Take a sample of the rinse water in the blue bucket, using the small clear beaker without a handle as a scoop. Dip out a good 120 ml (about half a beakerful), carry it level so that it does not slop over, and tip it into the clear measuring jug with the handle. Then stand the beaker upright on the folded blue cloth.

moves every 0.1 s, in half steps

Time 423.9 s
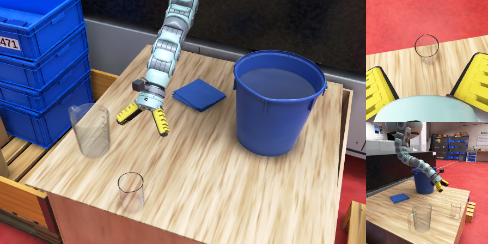C540 R476671440473564428406500535087e501625516

R500546500e500544500
R500542500e499542502
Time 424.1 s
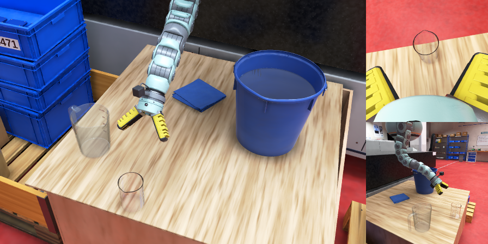C540 R476677440473564428406500535087e501629516

R500542500e500544500
R500544500e502544501
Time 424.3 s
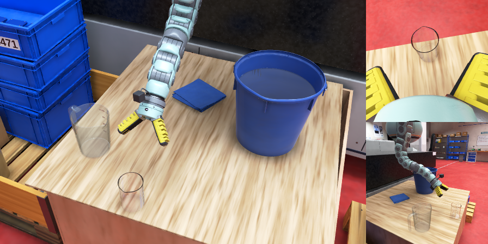C540 R476680440473564428406500535087e501634516

R500544500e500544500
R500542500e499542502
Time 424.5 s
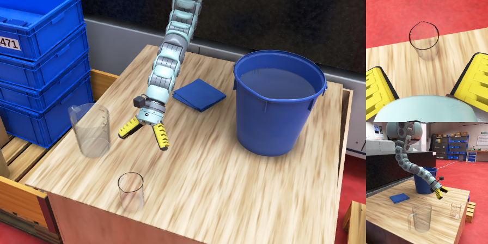C540 R476685440473564428406500535087e501638516

R500542500e499544502
R500540500e499544502
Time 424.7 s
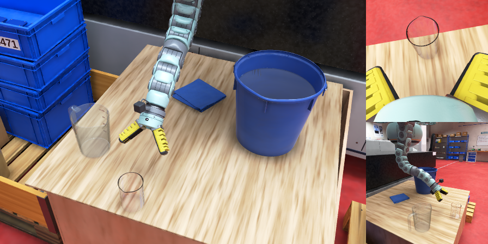C540 R476690440473564428406500535087e501643516

R500534500e498542504
R500524500e499532502
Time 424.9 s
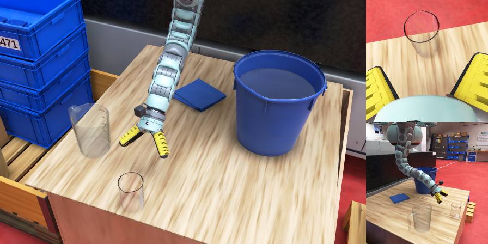C540 R476693440474564428406500535087e500647516

R500514500e500518500
Re500506500
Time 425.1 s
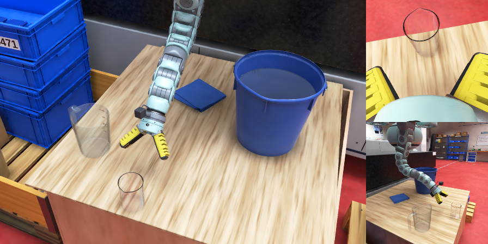C540 R477694440474564428406500535087e500649517

hold
R500502500
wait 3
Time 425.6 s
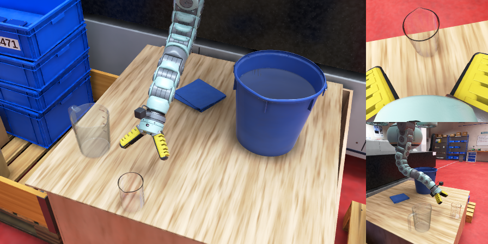C540 R477694440473564428406500535087e500649517

hold
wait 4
R497512486
